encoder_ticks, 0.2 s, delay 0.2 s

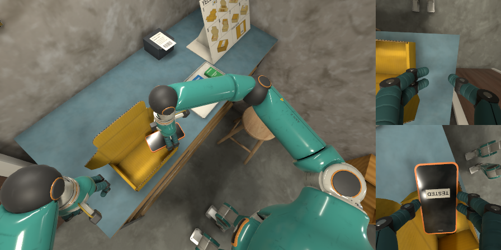R joints 109 47 -63 86 93 -101 -96, 543 -91 955, -2 0 -100, -93 37 1, 62, tips 0 -39 145, 12 39 147, -12 39 147. L joints 115 61 -67 84 99 -104 -40, 556 194 1014, -1 3 -100, 1 100 3, 33, tips 0 26 145, 12 -24 146, -12 -24 147. Torso joints 406. Base. Camera 385 80 1552, 19 -39 -90, -78 -62 11
3287,2586,1332,3022,3105,895,961,62,0,-39,145,12,39,147,-12,39,147,3354,2741,1288,3007,3178,863,1596,33,0,26,145,12,-24,146,-12,-24,147,406,0,0,2048

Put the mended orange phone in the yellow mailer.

3325,2453,1321,2912,3079,896,782,47,0,-23,142,12,26,145,-12,28,145,3354,2741,1288,3008,3179,863,1596,33,0,26,145,12,-24,146,-12,-25,147,406,0,0,2048
